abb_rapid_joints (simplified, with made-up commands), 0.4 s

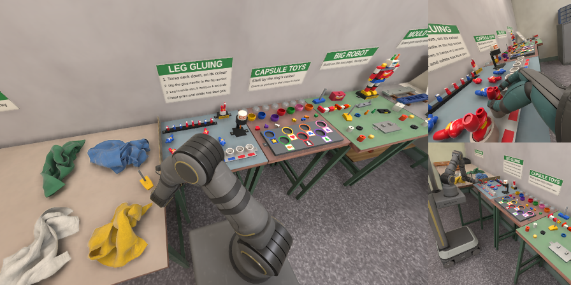R joints -35 40 14 118 89 -82 47, 468 143 845, 91 -4 -40, 0 -100 10, 11, tips 14 23 105, 13 56 105, 6 37 56. Torso joints 471. Base. Head -15 48. Camera 15 139 1442, 65 -17 -74, -26 -97 0
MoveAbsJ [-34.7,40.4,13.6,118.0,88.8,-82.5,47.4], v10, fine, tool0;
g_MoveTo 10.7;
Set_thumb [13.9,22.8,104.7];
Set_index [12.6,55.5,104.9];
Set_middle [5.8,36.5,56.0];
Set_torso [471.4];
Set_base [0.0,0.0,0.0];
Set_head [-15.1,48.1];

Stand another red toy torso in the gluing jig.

MoveAbsJ [-34.6,40.6,13.6,118.0,88.7,-82.3,47.6], v10, fine, tool0;
g_MoveTo 8.1;
Set_thumb [13.2,23.7,104.7];
Set_index [12.6,54.5,105.4];
Set_middle [5.7,36.6,56.0];
Set_base [0.2,-0.1,0.0];
